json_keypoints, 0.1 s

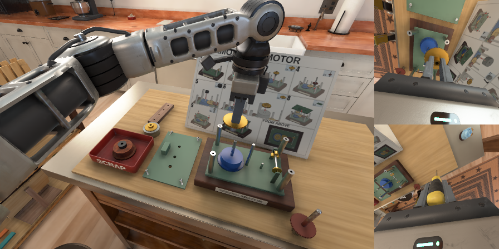R 403 -366 328, 2 -1 -100, -25 -97 1, 29. L 487 16 192, 0 0 -100, 100 1 0, 15. Base. Head 18 41. Camera 120 26 461, 72 24 -66, 31 -95 0
{"right": {"points": [400.7, -364.6, 447.6, 408.9, -342.2, 327.5, 396.6, -389.5, 327.8]}, "left": {"points": [486.6, 16.1, 311.8, 504.2, 16.1, 191.8, 468.9, 15.8, 191.8]}, "base": [0.0, 0.0, 0.000], "head": [0.317, 0.715]}

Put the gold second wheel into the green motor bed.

{"right": {"points": [400.5, -364.7, 447.6, 407.6, -347.1, 327.5, 397.8, -384.8, 327.7]}, "left": {"points": [465.4, -24.4, 310.8, 475.4, -24.7, 190.8, 455.0, -24.8, 190.9]}}
